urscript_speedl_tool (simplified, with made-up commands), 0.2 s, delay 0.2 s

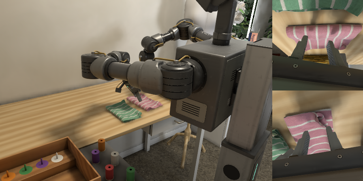R 61 545 1329, -7 100 -5, 79 9 61, 40. L 31 549 1212, 39 87 30, -43 -12 90, 46. Base. Camera 1392, 1 39 92, 100 -4 0

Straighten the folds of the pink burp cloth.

right: speedl(in_tool([0.000, 0.000, 0.000, 0.00, 0.00, 0.00]), a=5)
right: rq_move(163)
left: speedl(in_tool([-0.026, -0.003, 0.057, -0.05, -0.18, -0.41]), a=5)
left: rq_move(140)
set_base([0.000, 0.000, 0.00])
